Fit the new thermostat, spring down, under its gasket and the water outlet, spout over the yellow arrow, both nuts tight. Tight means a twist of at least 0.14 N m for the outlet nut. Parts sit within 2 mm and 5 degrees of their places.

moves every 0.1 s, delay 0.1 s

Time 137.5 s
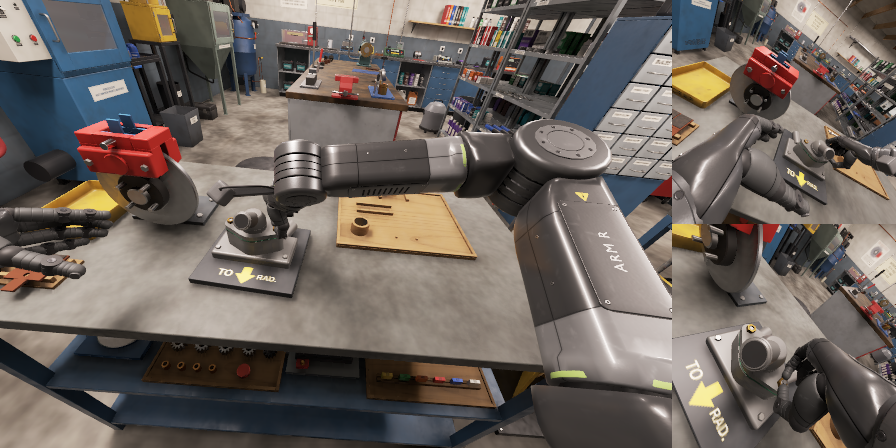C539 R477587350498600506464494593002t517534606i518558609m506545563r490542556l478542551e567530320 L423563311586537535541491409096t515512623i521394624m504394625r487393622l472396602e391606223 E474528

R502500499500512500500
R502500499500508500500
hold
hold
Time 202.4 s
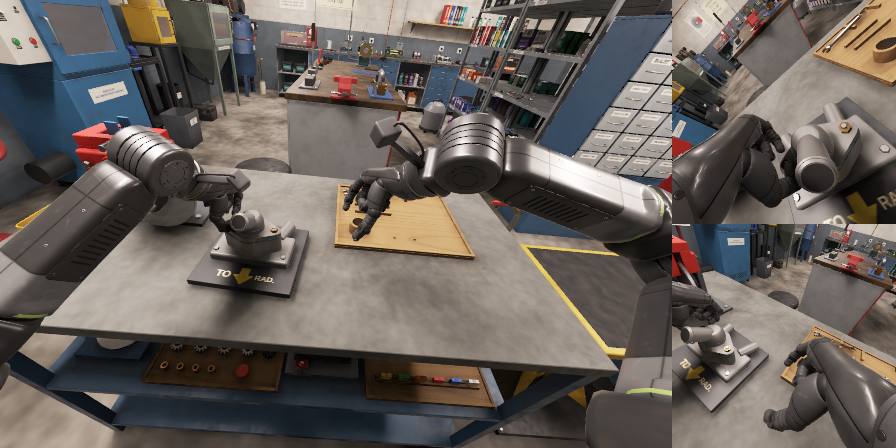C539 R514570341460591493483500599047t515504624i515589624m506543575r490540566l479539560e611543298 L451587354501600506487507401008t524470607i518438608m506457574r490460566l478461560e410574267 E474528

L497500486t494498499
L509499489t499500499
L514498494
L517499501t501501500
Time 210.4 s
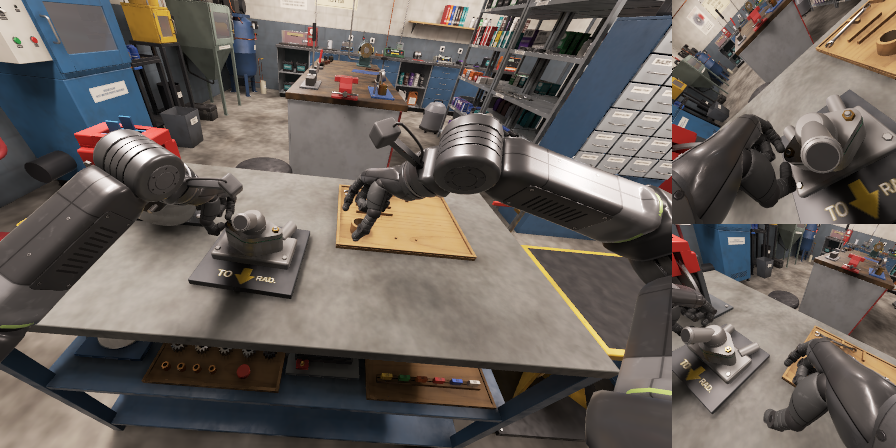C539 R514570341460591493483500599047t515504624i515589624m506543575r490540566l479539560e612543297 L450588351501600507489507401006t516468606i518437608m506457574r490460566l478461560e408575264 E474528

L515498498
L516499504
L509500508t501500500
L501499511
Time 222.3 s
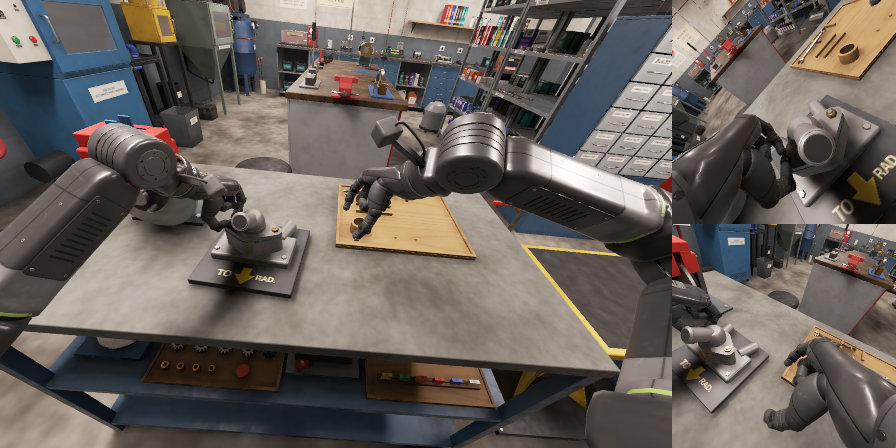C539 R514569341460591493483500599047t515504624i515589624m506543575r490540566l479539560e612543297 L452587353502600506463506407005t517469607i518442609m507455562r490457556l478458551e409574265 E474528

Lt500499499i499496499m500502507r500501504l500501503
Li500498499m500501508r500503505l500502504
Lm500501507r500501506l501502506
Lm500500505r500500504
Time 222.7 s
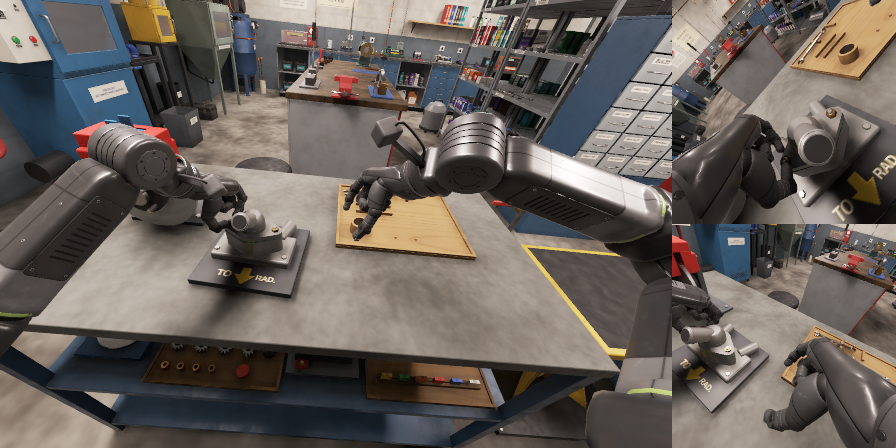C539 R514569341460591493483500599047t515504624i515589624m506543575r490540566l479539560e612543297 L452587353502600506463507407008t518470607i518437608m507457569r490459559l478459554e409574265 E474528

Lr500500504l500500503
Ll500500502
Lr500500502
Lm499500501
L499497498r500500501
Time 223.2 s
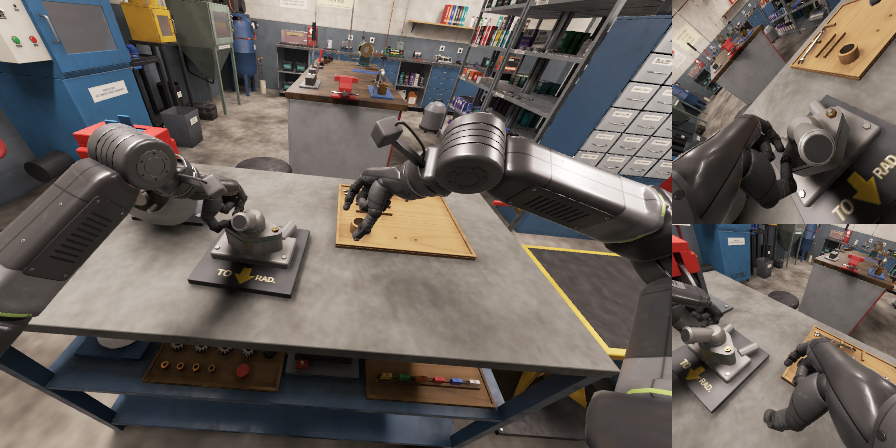C539 R514569341460591493483500599047t515504624i515589624m506543575r490540566l479539560e612543297 L452587353502600506463507407007t518469606i518437608m507457573r490460565l478461559e409574265 E474528

L499491498m500500501
L499484498500498500500
L497483499500493500500
L495486499500487499500
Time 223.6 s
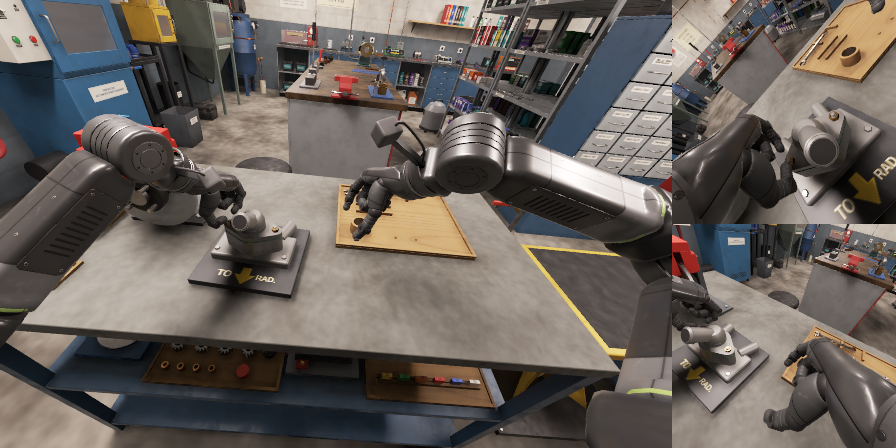C539 R514569341460591493483500599047t515504624i515589624m506543575r490540566l479539560e612543297 L452583353502600506464506407007t518469606i518437608m506457574r490460566l478461559e409572266 E474528

L494490498500485499500
L494491498500486500500
L496492498500489500500
L497493499500492500500
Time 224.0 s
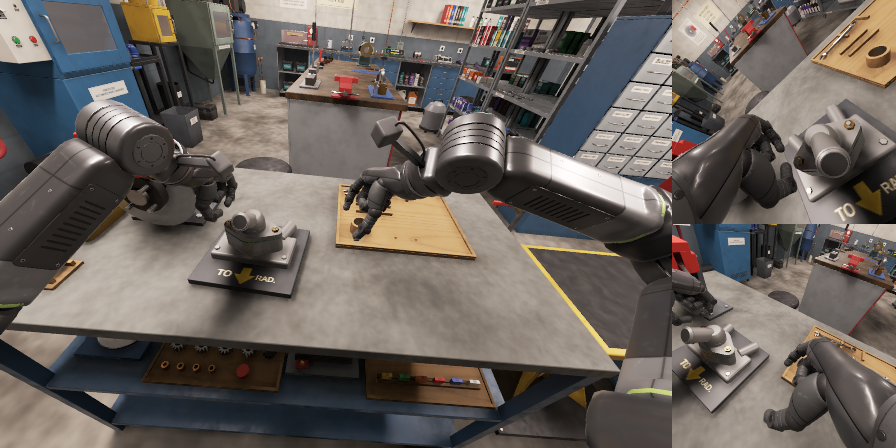C539 R514569341460591493483500599047t515504624i515589624m506543575r490540566l479539560e612543297 L449579353501600506482506402007t518469606i518437608m506457574r490460566l478461559e409570266 E474528

L498496499500495500500
hold
hold
L500500498
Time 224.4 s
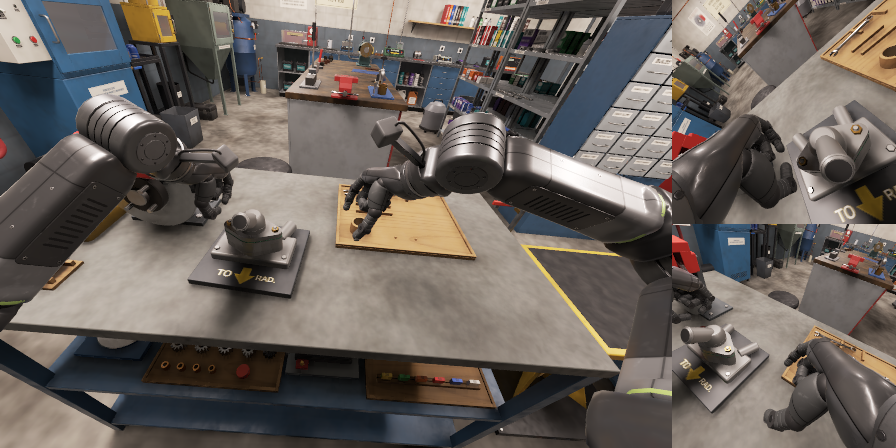C539 R514569341460591493483500599047t515504624i515589624m506543575r490540566l479539560e612543297 L449578353501600506489506401007t518469606i518437608m506457574r490460566l478461559e409569267 E474528

L500505498
L499511499
L499515499500500501500
L499516499
L500513499
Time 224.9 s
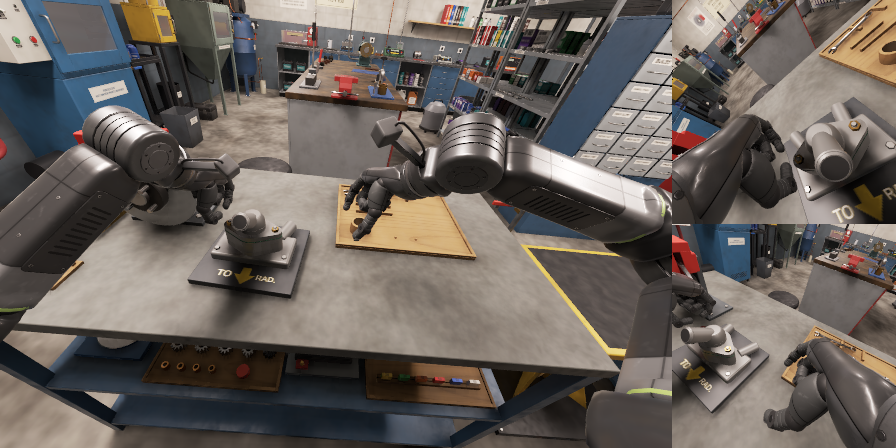C539 R514569341460591493483500599047t515504624i515589624m506543575r490540566l479539560e612543297 L449582353501600506488506401007t518469606i518437608m506457574r490460566l478461559e409571266 E474528

L500510498
L501505494
L503501490
L508498491
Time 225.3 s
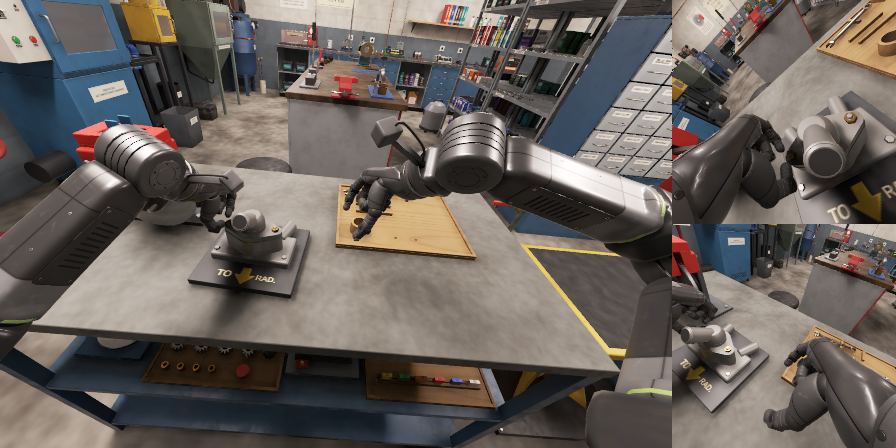C539 R514569341460591493483500599047t515504624i515589624m506543575r490540566l479539560e612543297 L449587352500600506488506401007t518469606i518437608m506457574r490460566l478461559e408574265 E474528

L512498495
L515499501
L511500505i501504498
L503499509
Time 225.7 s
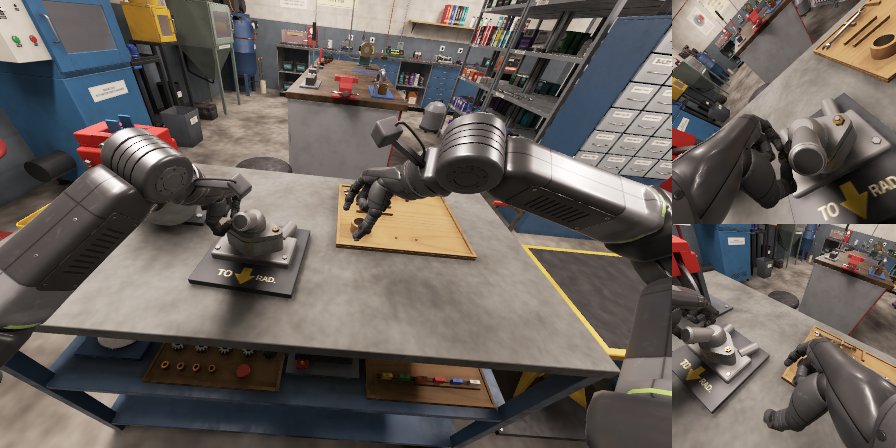C539 R514569341460591493483500599047t515504624i515589624m506543575r490540566l479539560e612543297 L453587351500600506489506401008t518469606i518435608m506457574r490460566l478461559e409575265 E474528

L497499510i500501500
L491498507
L487498503
L485499498500500500500t498497499
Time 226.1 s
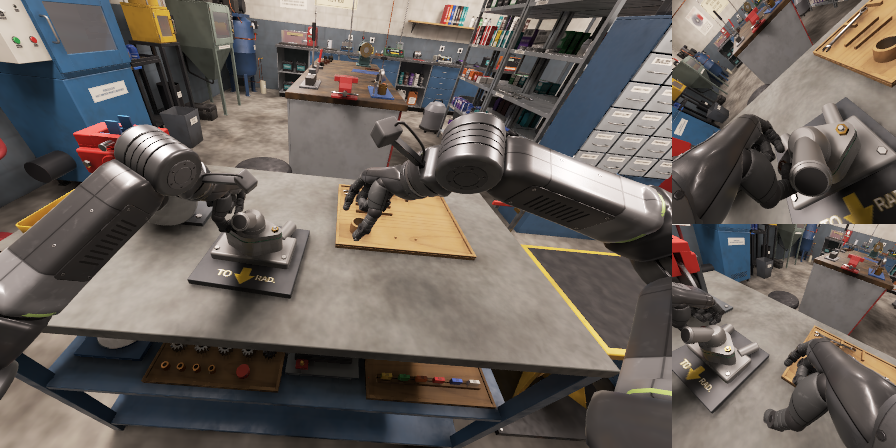C539 R514569341460591493483500599047t515504624i515589624m506543575r490540566l479539560e612543297 L453587354500600506488506401009t519471607i518437608m507457574r490460566l478461559e411574267 E474528

L485500493t495497498
L489500489t494496498
L499499487
L506498490t500500501
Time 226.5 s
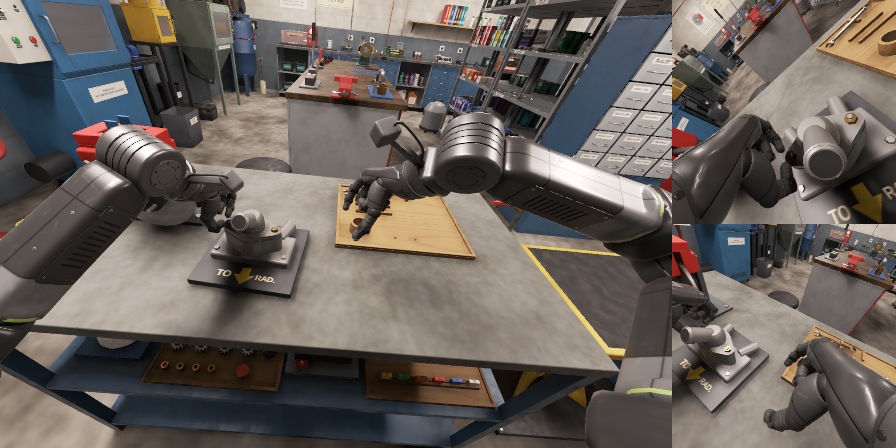C539 R514569341460591493483500599047t515504624i515589624m506543575r490540566l479539560e612543297 L449587352500600506488506401006t517469606i518437608m506457574r490460566l478461559e408574265 E474528

L508498494e500498500
L507499497
hold
Li501504498
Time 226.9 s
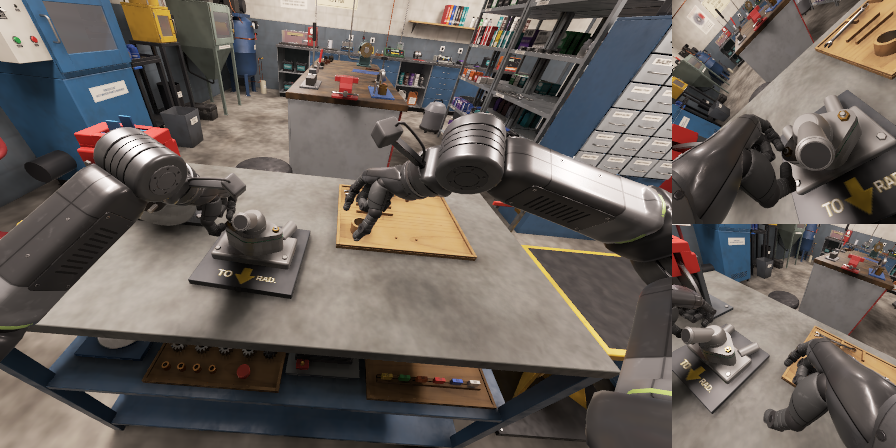C539 R514570341460591493483500599047t515504624i515589624m506543575r490540566l479539560e613543297 L450587350500600506489506401008t517468607i517434609m507457574r490460566l478461559e408574265 E474528

Lt500500499i501505497
Li501506497
L501499500500501500500
L497499503i501507497
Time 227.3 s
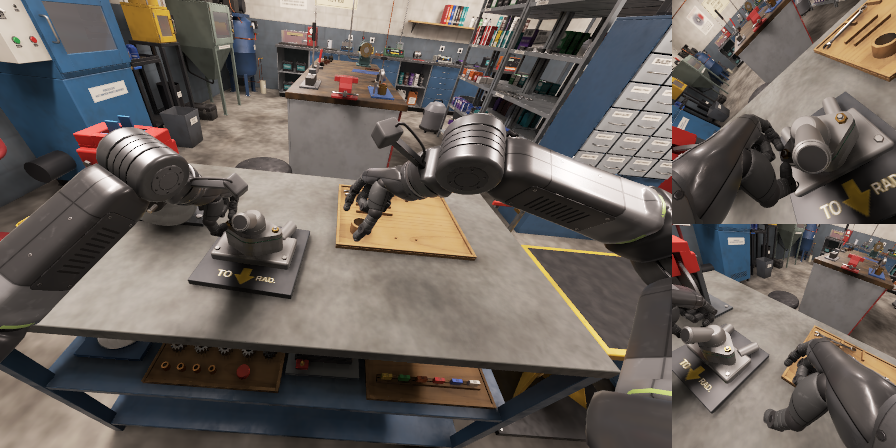C539 R514570341460591493483500599047t515504624i515589624m506543575r490540566l479539560e612543297 L451587350500600506489506401008t517468606i517434609m507457574r490460566l478461559e408574265 E474528

L498499505500503499500
L501499505501506499500
L504499503501507500500
L503499501501507500500i499498501
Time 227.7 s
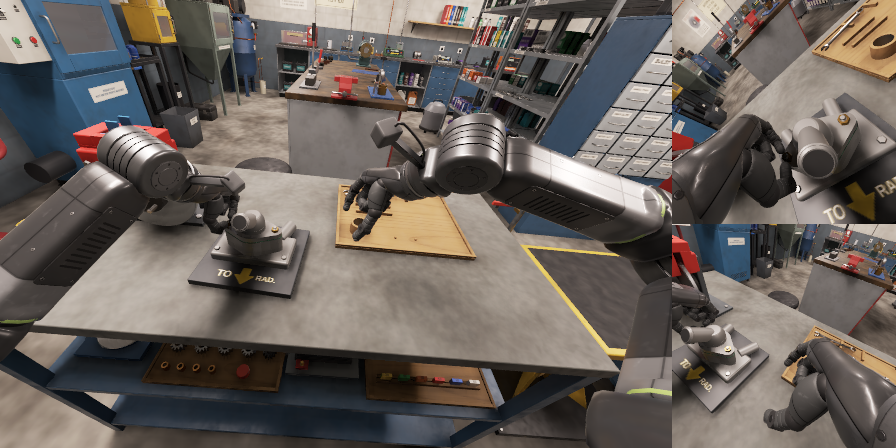C539 R514569341460591493483500599047t515504624i515589624m506543575r490540566l479539560e612543297 L451587353501600506485506401005t517468606i518440606m507457574r490460566l478461559e409574265 E474528

L501498499500506500500i499497501
Li499497501
Li500498501
hold
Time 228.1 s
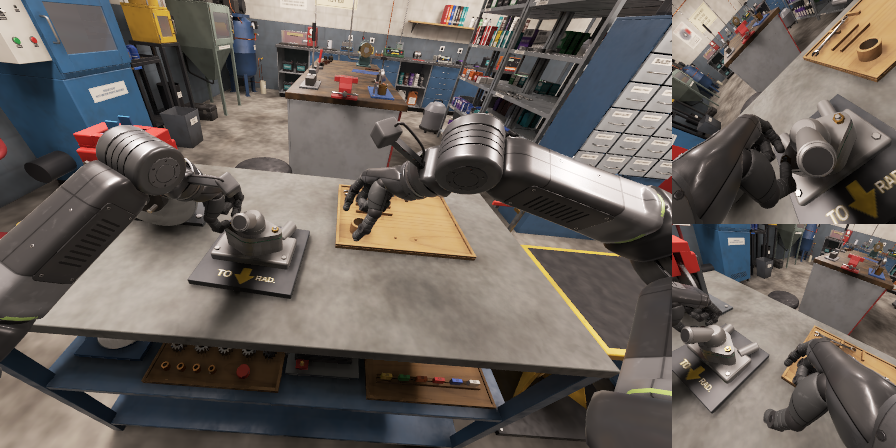C539 R514570341460591493483500599047t515504624i515589624m506543575r490540566l479539560e612543297 L452587353501600506477506403006t517468606i518437608m507457574r490460566l478461559e409574266 E474528

hold
L500500499t500495500i500505500
L500501500
Li500505500
L500500500500501500500t501501500i501505500
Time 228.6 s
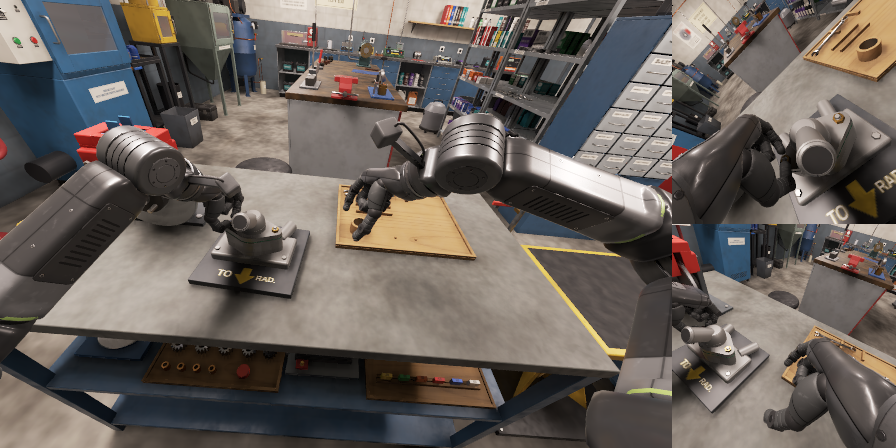C539 R514570341460591493483500599047t515504624i515589624m506543575r490540566l479539560e612543297 L452587353501600506477506403003t517467607i518441608m507457574r490460566l478461559e409574266 E474528

Li501505500
Li500501499
Lt501491495i501507495m500500498r500500498l501500499
Lt502482490i503513490m500500497r500500497l501500497
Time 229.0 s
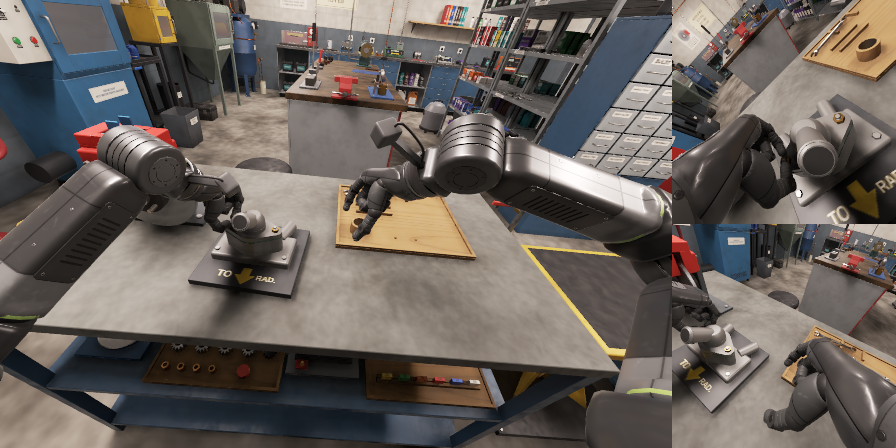C539 R514570341460591493483500599047t515504624i515589624m506543575r490540566l479539560e612543297 L452587353501600506476506403003t518468607i519444608m507457574r490460566l478461559e409574266 E474528

Lt503477486i505519486m500500497
Lm500500497r500500497
Lt503477485i505521485m500500497r500500497l501500498
L500500499500501500500m500500497l501499498
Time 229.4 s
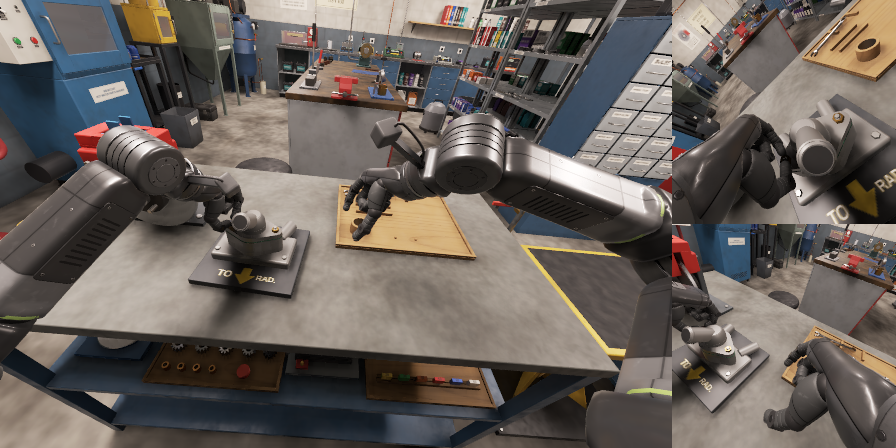C539 R514570341460591493483500599047t515504624i515589624m506543575r490540566l479539560e612543297 L452587353501600506476506403002t517467607i518443608m507457571r490460562l479461556e409574266 E474528

Lm500500497r500500497l500499498
Li505521484m500500497l500500498
Lm500500497r500499497l500500498
hold
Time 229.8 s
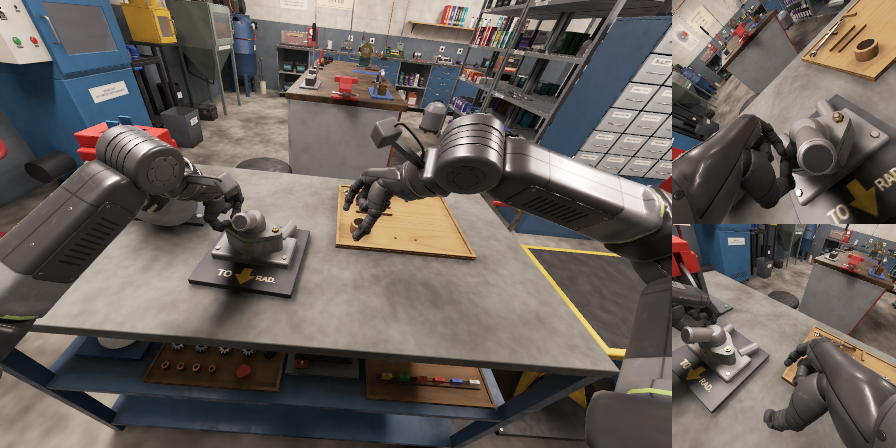C539 R514570341460591493483500599047t515504624i515589624m506543575r490540566l479539560e612543297 L452587353501600506475506403001t518466607i518443608m507457567r490460559l479460554e409574266 E474528

L500500500500501500500m500500497r500499498l500499498
L500500500500502500500
L500500500500505500500
L500500500501509500500m500499499r499499499l500499499
L500500500501512500500
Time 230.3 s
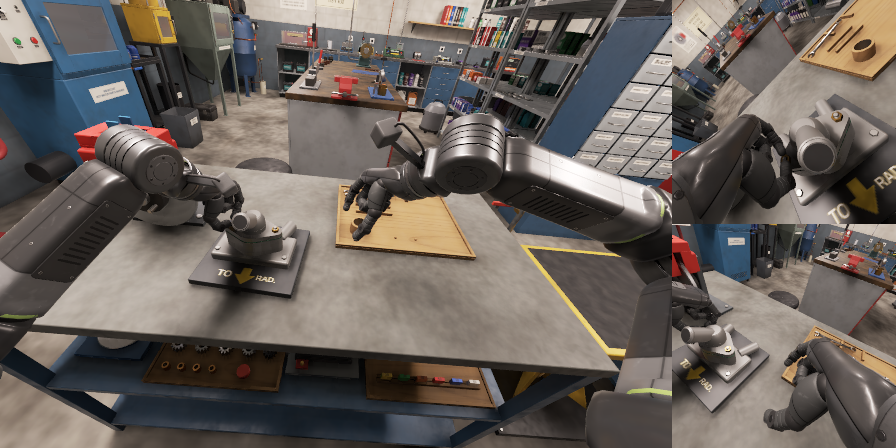C539 R514570341460591493483500599047t515504624i515589624m506543575r490540566l479539560e612543297 L452587353502600506472506404001t518466607i519443608m507457563r490459557l479459552e409574266 E474528

L500500500500513500500
L500500500500513500500m500499500r500498499
L501500500500514500500
L501500500501514500500
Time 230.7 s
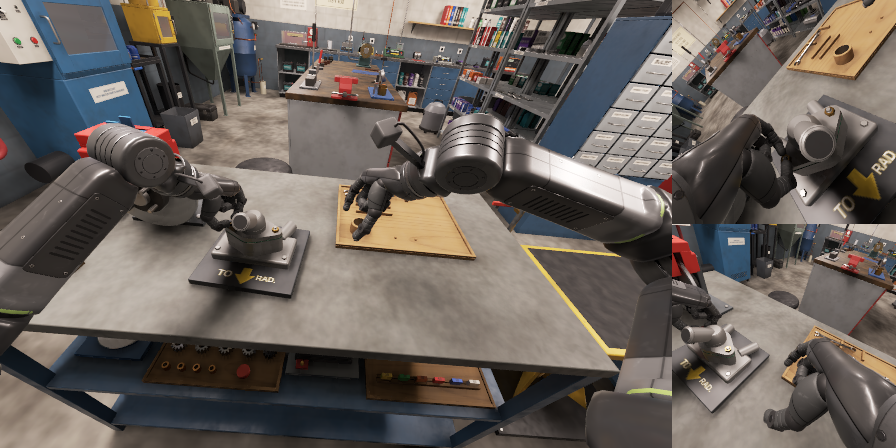C539 R514570341460591493483500599047t515504624i515589624m506543575r490540566l479539560e612543297 L452587353502600505457506410002t519466607i518443608m507455563r490458556l478458551e409573266 E474528

L501500500500513500500
L501500500500513500500
L501500500500513500500
L501500500501513500500
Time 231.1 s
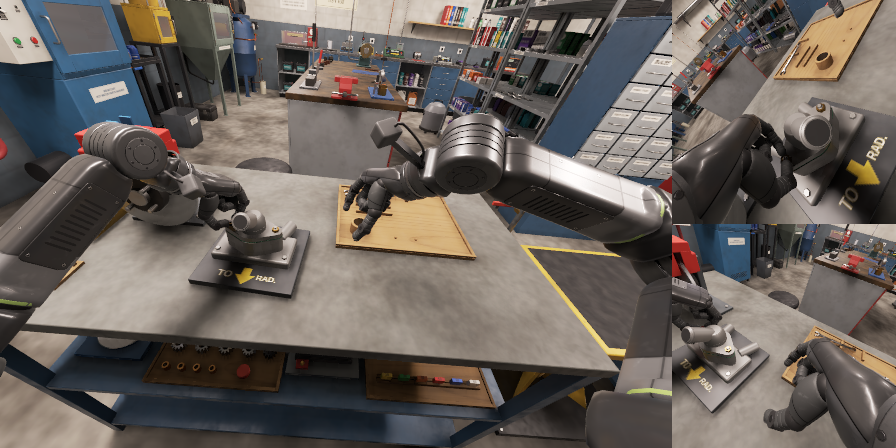C539 R514570341460591493483500599047t515504624i515589624m506543575r490540566l479539560e612543297 L452587353503600505442506419002t519466607i518443608m507455563r490457556l478458551e410572267 E474528

L501500500501512500500
L501500499500509500500
hold
hold
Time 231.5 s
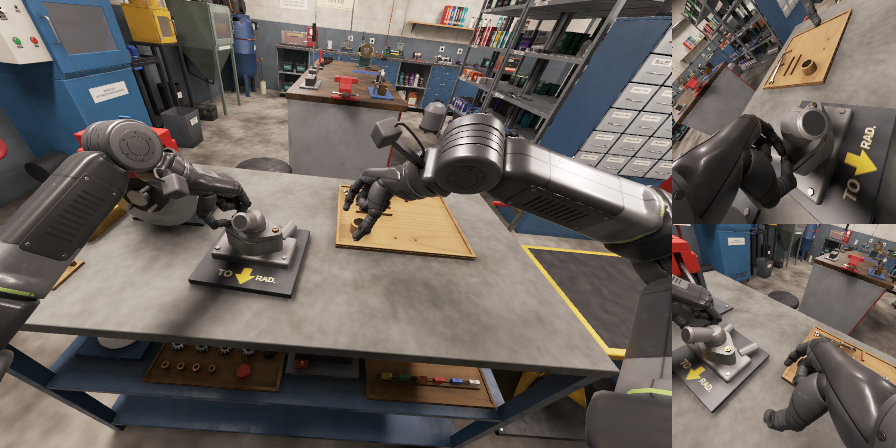C539 R514570341460591493483500599047t515504624i515589624m506543575r490540566l479539560e612543297 L452587353504600504430506429002t519466607i518443608m507455563r490457556l478458551e412571268 E474528

hold
L500499499
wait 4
Lt500477485
hold
hold
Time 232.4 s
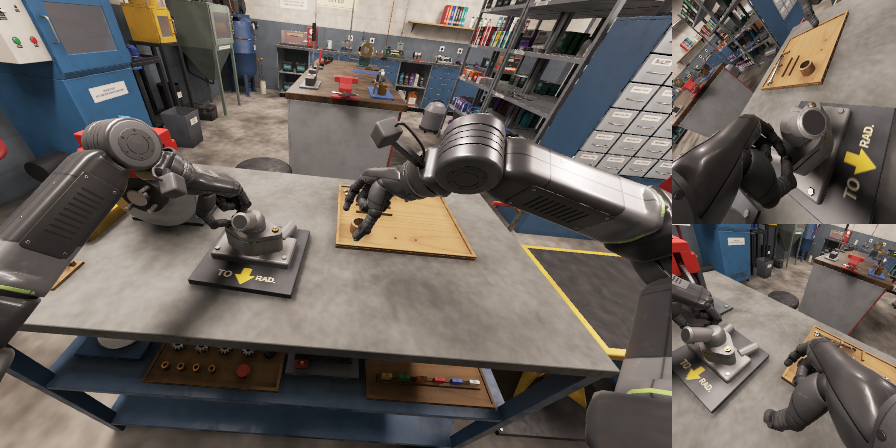C539 R514570341460591493483500599047t515504624i515589624m506543575r490540566l479539560e612543297 L452587353504600504429505429002t519466607i518443608m507455563r490457556l478458551e412571268 E474528

Lt500483490i504516489
Lt500495497i501505497
Lt500501500i500499500
Lt500502500
Lt500502500i500497500
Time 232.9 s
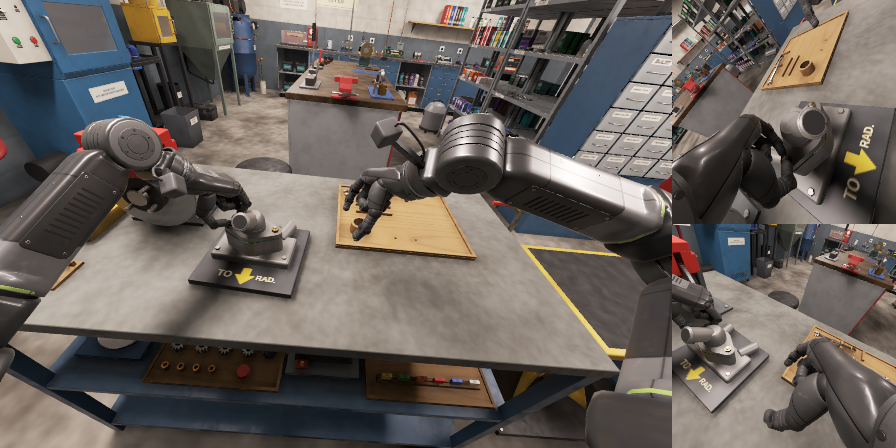C539 R514570341460591493483500599047t515504624i515589624m506543575r490540566l479539560e612543297 L452587353504600504429506429003t519467607i518443608m507455563r490457556l478458551e412571268 E474528

Lt500503500i499497500
Lt500505500i499493500m500501502r500501502l500501501
L499498498t499503500m500501506r500502504l500501504
Lt499500500r500504505l500501503
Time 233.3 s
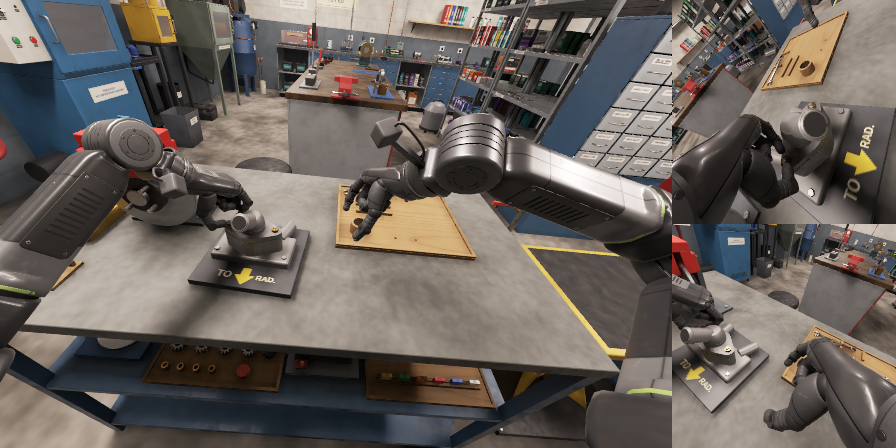C539 R514570341460591493483500599047t515504624i515589624m506543575r490540566l479539560e612543297 L452587353504600504429506430011t519472607i518437608m507456565r490458557l478459552e412571268 E474528

Lm500500506r500502506l501501505
Lt499498499i500500499m500500506r500500504l500500503
Lr500499503l500500503
Lr500500502l500500502
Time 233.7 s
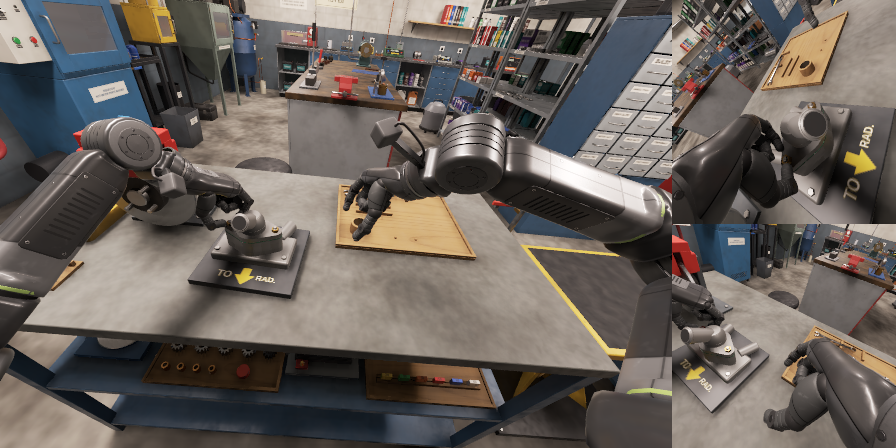C539 R514570341460591493483500599047t515504624i515589624m506543575r490540566l479539560e612543297 L452587353504600504429506429010t518470607i518435608m507456572r490460563l478460556e412571268 E474528

Lr500500502
Lr500500502
Ll501500501
L500500499501495500500
L500501499501488499500l500501501
L500501498501482499500l500501501
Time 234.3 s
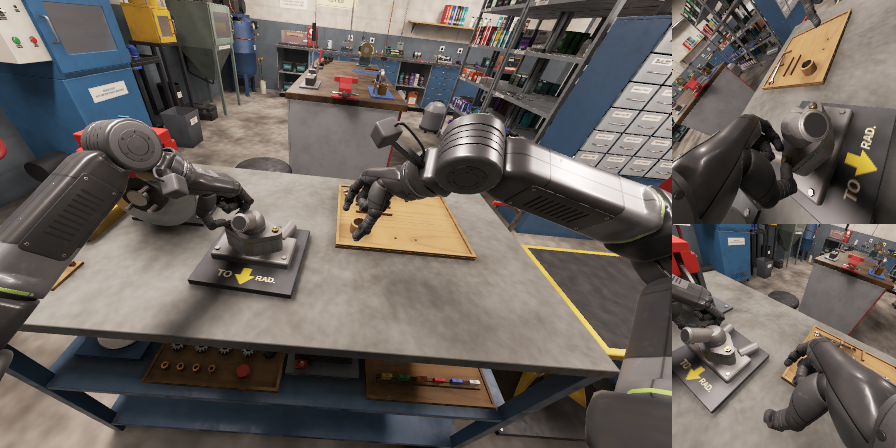C539 R514570341460591493483500599047t515504624i515589624m506543575r490540566l479539560e612543297 L452587353504600505434506425009t517470606i518435607m507456574r490459566l479460559e411572267 E474528

L500500498500480500500
L500499498500479500500
L499499499500479500500
L499499498500480500500
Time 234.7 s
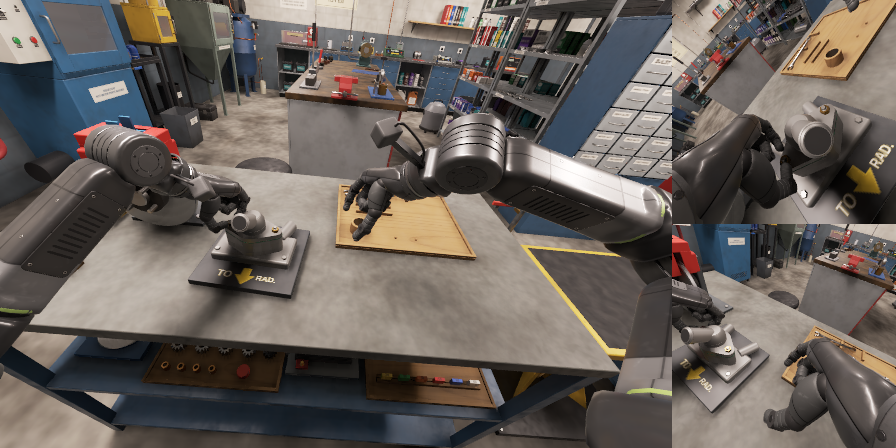C539 R514570341460591493483500599047t515504624i515589624m506543575r490540566l479539560e612543297 L452587353503600506458507410009t517470606i518436607m507456574r490459566l479461560e409574266 E474528

L499499498500480500500
L500499498500480500500
L500499499500480500500
L500499498500479500500
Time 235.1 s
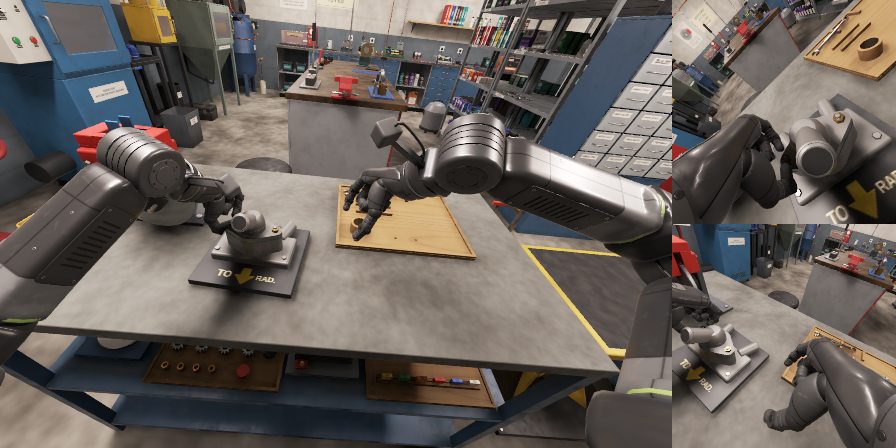C539 R514570341460591493483500599047t515504624i515589624m506543575r490540566l479539560e612543297 L452588353501600506481506402009t517470606i518436607m507456574r490459566l479461560e409575266 E474528

L499498498501479500500
L499499498500480500500
L500499498500480500500
L500499499500480500500
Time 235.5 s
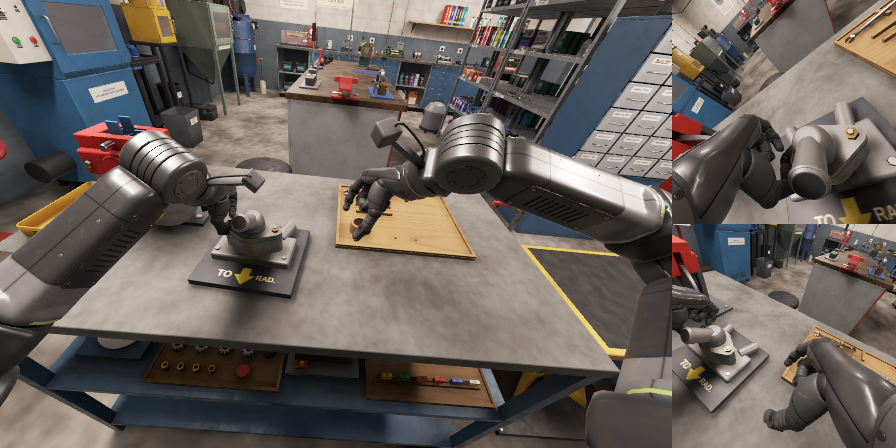C539 R514570341460591493483500599047t515504624i515589624m506543575r490540566l479539560e612543297 L452588353500600507509507401009t517470606i518436607m507456574r490459566l479461560e411575267 E474528

L500499498500480500500
L499500498500485500500
L500499498500492500500
L499499499
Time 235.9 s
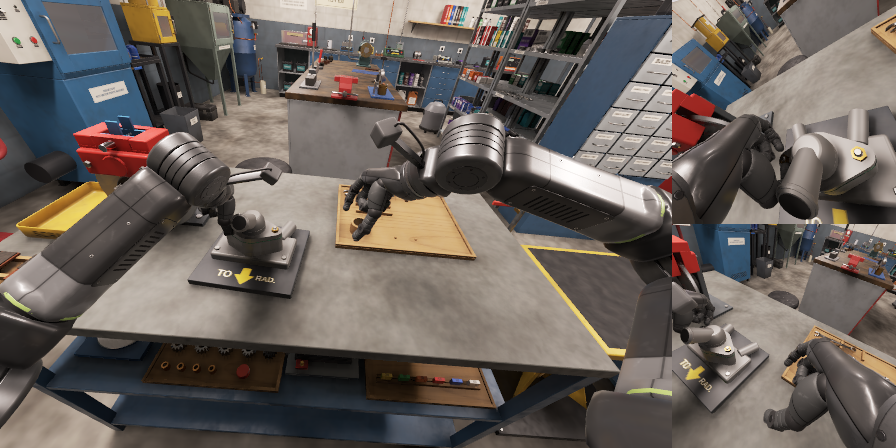C539 R514570341460591493483500599047t515504624i515589624m506543575r490540566l479539560e612543297 L452588353498600507532507405009t517470606i518436607m507456574r490459566l479461560e415574269 E474528

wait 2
L500498499t500497500i500503500
L499498500499500501500t500495500i500505500
hold
L500498499500500500500t500502500i501505500
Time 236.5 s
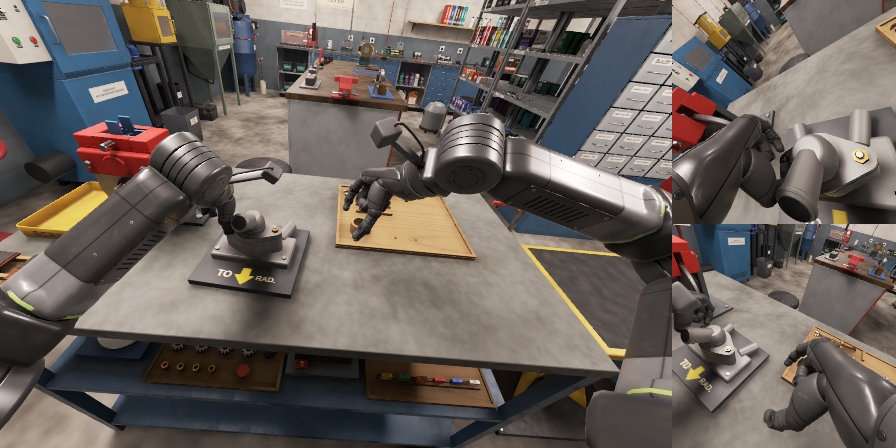C539 R514570341460591493483500599047t515504624i515589624m506543575r490540566l479539560e612543297 L451588353498600506533506406006t517468606i518438608m507456574r490459566l479461560e416574269 E474528

Li500505500
L499499499i500505500
L499499499500501500500i500505500
Lt500499500i500501500
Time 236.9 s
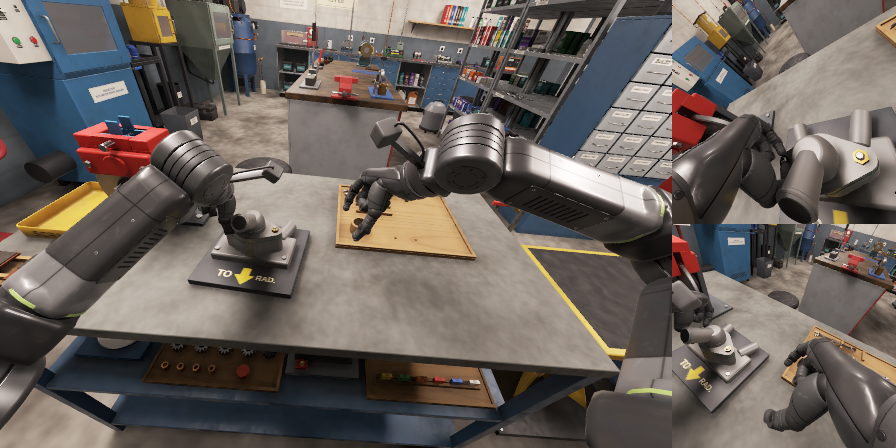C539 R514570341460591493483500599047t515504624i515589624m506543575r490540566l479539560e612543297 L451588353498600506533506406005t517470606i518444608m507456574r490459566l479461560e416574269 E474528

L500499498500501500500t501496499i501503498r500500499l500500499
Lt501492497i502506496m500500497r500500497l501500497
L500499498500501500500i501506496
L500499499500502500500t500492496i501509495m500500497r500500497
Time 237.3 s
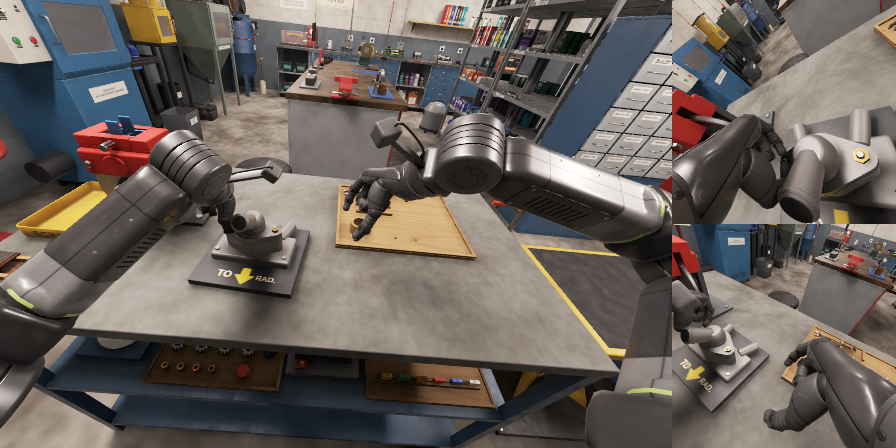C539 R514570341460591493483500599047t515504624i515589624m506543575r490540566l479539560e612543297 L451587353498600506532506405003t518468607i519444608m507456573r490459565l479461558e416574269 E474528

L500499500500509500500i501510495m500500497r500500497l500500498e494498497
L499499500500515500500t501492495i502511494m500500497l500500498
L499499500501520500500t501491495m500500497r500500497l500500498
L499500500501520500500t501490494i502512493m500500497l500499498
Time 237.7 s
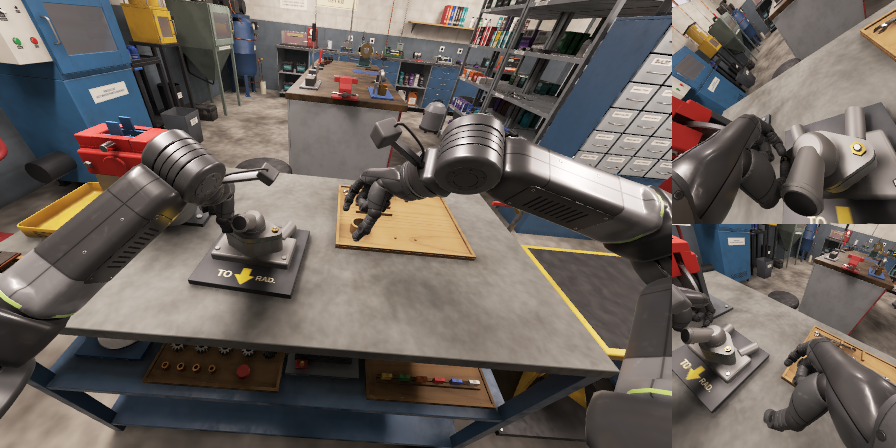C538 R514570341460591493483500599047t515504624i515589624m506543575r490540566l479539560e612543297 L452587353498600506521506402002t518467607i518444609m507456569r490460561l479461555e414573269 E474528

L499500500500520500500
L500500500500521500500t501489493i501513492m500500497r500499498l500499498
L501500500500521500500
L500500500500520500500t503488492m500499498r500499498l500499498
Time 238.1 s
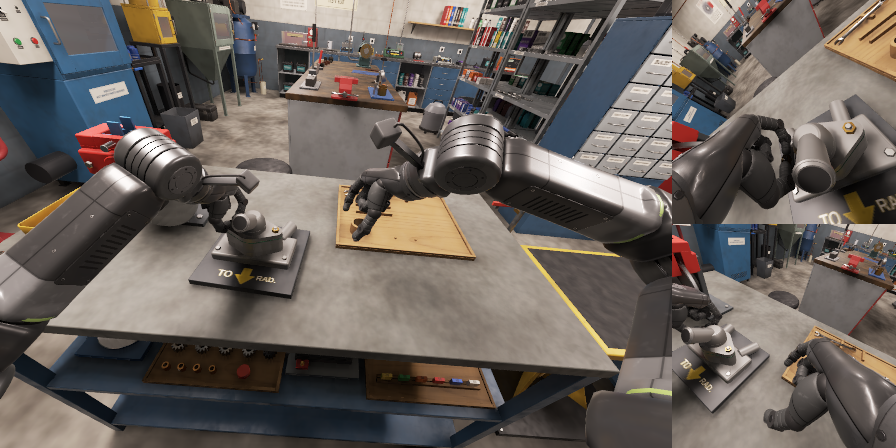C538 R514570341460591493483500599047t515504624i515589624m506543575r490540566l479539560e612543298 L452587353500600506494506400001t516467607i525446608m507456566r490459559l479460553e411574267 E474528

L499500500500520500500
L499500500500520500500
L499500500500520500500m500500499r499499499l500499499
L499500500500521500500
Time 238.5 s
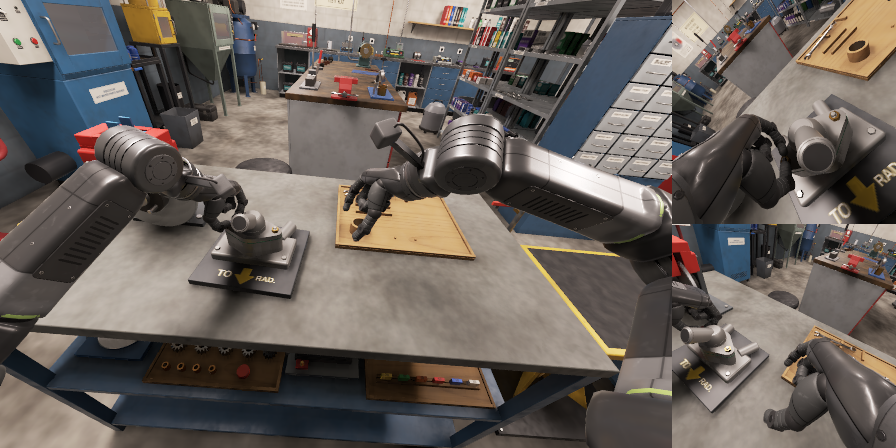C538 R514570341460591493483500599047t515504624i515589624m506543575r490540566l479539560e612543298 L452587354502600506463506407002t517467607i521445609m507455564r490459557l478459551e409574266 E474528

L499500500500521499500
L499500500500520500500
L499500501500520500500t503487492r500499499
L499500501500519500500
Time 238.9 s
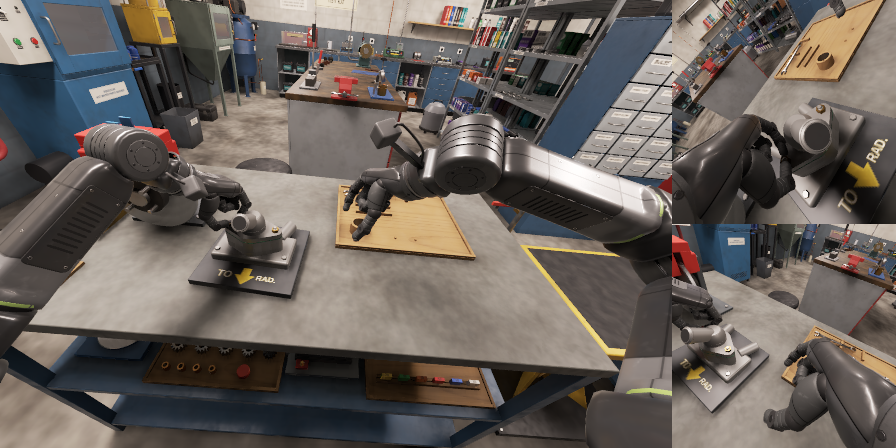C538 R514570341460591493483500599047t515504624i515589624m506543575r490540566l479539560e612543298 L452587354503600505439506421002t517467607i521445609m507455563r490458556l478458551e411572268 E474528

L499500500500513500500
hold
hold
hold
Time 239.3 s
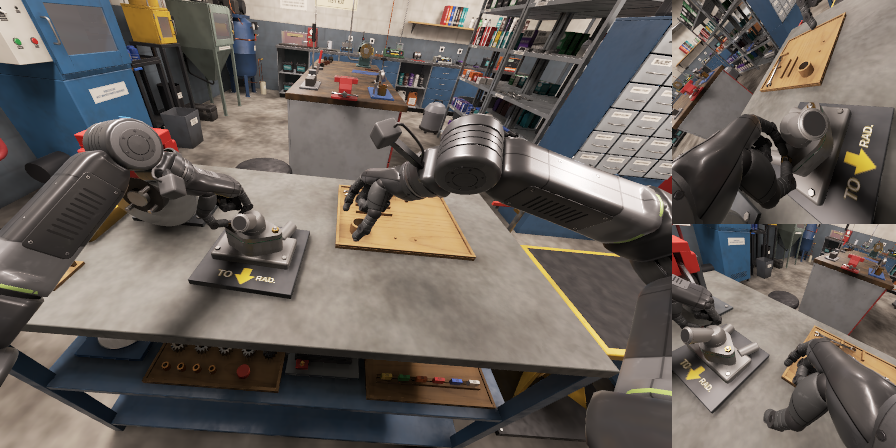C538 R514570341460591493483500599047t515504624i515589624m506543575r490540566l479539560e612543297 L452587354504600504428506431002t518467607i521445609m507455563r490457556l478458551e413571269 E474528

L500499499
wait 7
Lt502491495i500510494
Lt501497499i500503499
Lt500501500i500499500
Lt500502500i500498500
